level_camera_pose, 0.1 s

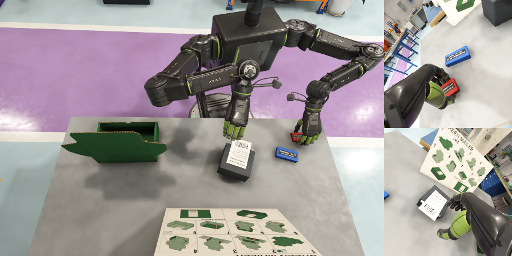R 181 698 369, 2 100 -1, -20 -1 -98, 66, tips 15 6 124, 21 88 125, 4 88 125, -13 88 122, -28 90 109. L 483 843 406, -1 100 -1, 0 1 100, 35, tips 15 -24 124, 21 -73 125, 4 -73 125, -13 -73 122, -28 -72 109. Base. Camera 1657, 1 89 46, 100 -2 0
R545675342502600499480499402066t500500500i500500500m500500500r500500500l500500500 L621711351499600499500501600035t500500500i500500500m500500500r500500500l500500500 B500500500

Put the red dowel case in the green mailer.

R545675342502600499480500402067i499500500 L621710352500600500500500600020t502475492i499517496m500508498r501504499l500503500
